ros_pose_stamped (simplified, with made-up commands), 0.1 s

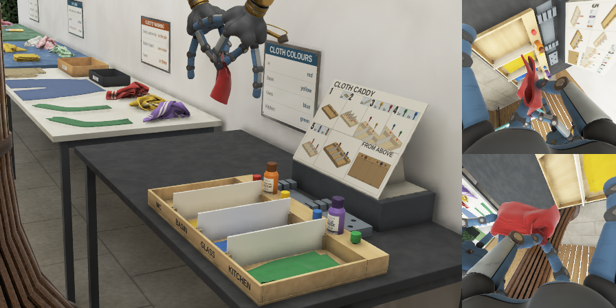R 685 -85 1266, -43 37 -82, -65 -76 -1, 0, tips 0 -4 175, 140 0 161, 1 16 178, -140 0 161. L 677 55 1250, 42 -29 -86, 57 82 0, 0, tips 0 5 175, 138 0 162, 0 -14 178, -138 0 161. Base. Camera 757 -1816 1521, -2 96 -29, 100 3 3
right_pose: {position: {x: 0.6853, y: -0.0848, z: 1.2658}, orientation: {x: -0.896, y: 0.330, z: 0.277, w: 0.105}}
right_gripper: {position: 0.0004}
right_thumb: {thumb_x: 0.0000, thumb_y: -0.0036, thumb_z: 0.1749}
right_index: {index_x: 0.1400, index_y: -0.0003, index_z: 0.1609}
right_middle: {middle_x: 0.0009, middle_y: 0.0164, middle_z: 0.1783}
right_ring: {ring_x: -0.1398, ring_y: 0.0000, ring_z: 0.1606}
left_pose: {position: {x: 0.6767, y: 0.0547, z: 1.2499}, orientation: {x: 0.290, y: 0.920, z: -0.079, w: 0.253}}
left_gripper: {position: 0.0000}
left_thumb: {thumb_x: 0.0000, thumb_y: 0.0046, thumb_z: 0.1752}
left_index: {index_x: 0.1380, index_y: 0.0003, index_z: 0.1616}
left_middle: {middle_x: 0.0000, middle_y: -0.0142, middle_z: 0.1784}
left_ring: {ring_x: -0.1384, ring_y: -0.0003, ring_z: 0.1614}
base: {forward: 0.0000, left: 0.0000, turn_left: 0.000}

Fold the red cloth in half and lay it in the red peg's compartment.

right_pose: {position: {x: 0.6866, y: -0.0846, z: 1.2622}, orientation: {x: -0.893, y: 0.325, z: 0.293, w: 0.108}}
right_gripper: {position: 0.0000}
right_thumb: {thumb_x: 0.0000, thumb_y: 0.0034, thumb_z: 0.1703}
right_index: {index_x: 0.1400, index_y: -0.0003, index_z: 0.1614}
right_middle: {middle_x: 0.0000, middle_y: 0.0069, middle_z: 0.1733}
right_ring: {ring_x: -0.1398, ring_y: 0.0000, ring_z: 0.1610}
left_pose: {position: {x: 0.6767, y: 0.0564, z: 1.2565}, orientation: {x: 0.293, y: 0.927, z: -0.069, w: 0.224}}
left_thumb: {thumb_x: 0.0000, thumb_y: -0.0034, thumb_z: 0.1700}
left_index: {index_x: 0.1398, index_y: 0.0003, index_z: 0.1601}
left_middle: {middle_x: -0.0001, middle_y: 0.0008, middle_z: 0.1694}
left_ring: {ring_x: -0.1397, ring_y: -0.0003, ring_z: 0.1601}
base: {forward: 0.0000, left: 0.0001, turn_left: 0.000}
